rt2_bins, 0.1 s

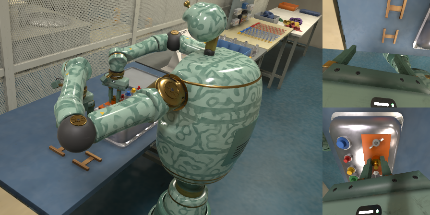R 455 43 132, 0 0 -100, 93 37 0, 24. L 293 382 212, 0 0 -100, 0 -100 0, 110. Base. Camera -458 963 839, 50 -72 -48, -76 -63 15

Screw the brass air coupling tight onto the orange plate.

0 128 128 128 129 127 83 221 128 128 128 128 128 128 0 128 128 128
